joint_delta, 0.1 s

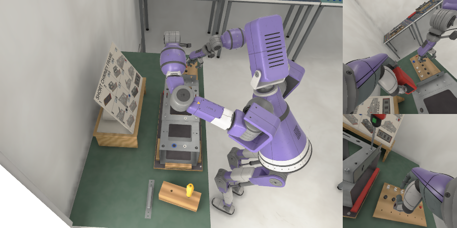R joints 130 61 -106 107 75 -48 36, 559 -211 150, -1 6 -100, 95 32 1, 11, tips 18 29 106, 18 65 108, 6 43 74, -10 40 66. L joints 130 20 -74 71 95 -74 -1, 598 -18 340, 2 -2 -100, -58 81 -2, 35, tips 15 -21 124, 23 -72 125, 6 -71 125, -10 -43 55. Torso joints 404. Base. Camera 29 902 1211, 32 -53 -78, -83 -55 3

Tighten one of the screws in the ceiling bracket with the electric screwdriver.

R500499500497502500498499t500500500i500500499m500500500r500500499 L492500496500498503496485t503458483i498520494m500518493r500500500 B500500500
